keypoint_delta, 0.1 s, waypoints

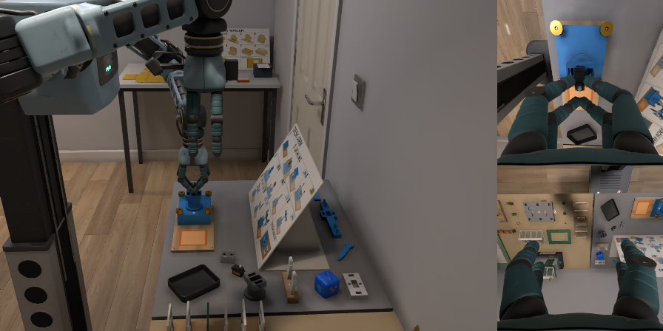R -67 280 714, 0 100 0, -7 0 100, 112, tips 19 -66 131, 19 66 131, -19 66 131, -19 -66 131. L -153 643 1198, -2 100 0, 100 2 7, 8, tips 19 11 130, 19 -13 130, -19 -5 130, -19 5 130. Base. Camera 1572, 1 43 90, 100 -2 0

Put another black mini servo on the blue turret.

R500500500500500501500500501t500500500i500500500m500500500r500500500 L500511500493501499507501500t500485493i500524487m500522487r500478487 B500500500
